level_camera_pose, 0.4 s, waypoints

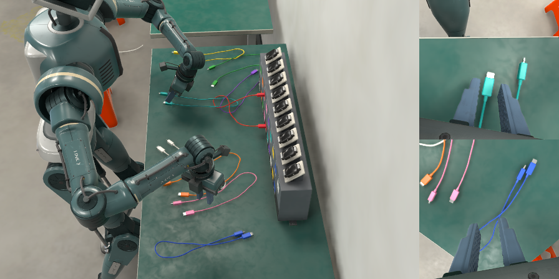R -43 1250 980, 4 100 6, 84 0 -54, 24. L -179 1385 1558, -47 88 11, 22 0 98, 24. Base. Camera 1427, -2 72 69, 100 2 0
R489813495504600506584500446024 L455846639453588511522500598024 B500500500

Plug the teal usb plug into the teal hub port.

R489812495 L455852640453588511523500597024
